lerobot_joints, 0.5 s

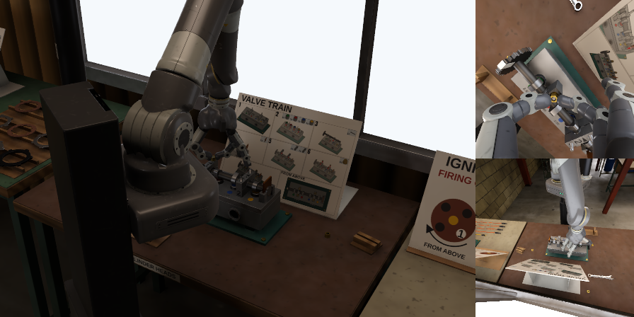R joints -33 42 18 113 -23 35 61, 364 374 159, -10 2 -99, 97 -20 -10, 8, tips 0 -18 158, 30 95 176, 0 14 160, -30 98 175. Torso joints 931. Base. Camera -316 -1042 1078, 41 76 -51, 88 -47 0
{"j1.pos": -32.9, "j2.pos": 41.9, "j3.pos": 18.0, "j4.pos": 112.6, "j5.pos": -22.8, "j6.pos": 35.4, "j7.pos": 61.2, "grip.pos": 6, "thumb_x.pos": 0.0, "thumb_y.pos": -18.1, "thumb_z.pos": 158.0, "index_x.pos": 30.3, "index_y.pos": 94.8, "index_z.pos": 176.4, "middle_x.pos": 0.0, "middle_y.pos": 13.7, "middle_z.pos": 160.0, "ring_x.pos": -30.3, "ring_y.pos": 98.2, "ring_z.pos": 175.4, "t1.pos": 931.0, "forward.pos": 0.0, "left.pos": 0.0, "turn_left.pos": 0.0}

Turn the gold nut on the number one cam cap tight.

{"j1.pos": -29.1, "j2.pos": 45.4, "j3.pos": 27.1, "j4.pos": 109.6, "j5.pos": -43.8, "j6.pos": 45.2, "j7.pos": 11.3, "grip.pos": 10, "thumb_x.pos": 0.0, "thumb_y.pos": -20.7, "thumb_z.pos": 158.0, "index_x.pos": 30.3, "index_y.pos": 116.2, "index_z.pos": 164.0, "middle_x.pos": 0.0, "middle_y.pos": 17.7, "middle_z.pos": 160.0, "ring_x.pos": -30.3, "ring_y.pos": 114.3, "ring_z.pos": 165.5, "t1.pos": 931.0, "forward.pos": 0.0, "left.pos": 0.0, "turn_left.pos": 0.0}
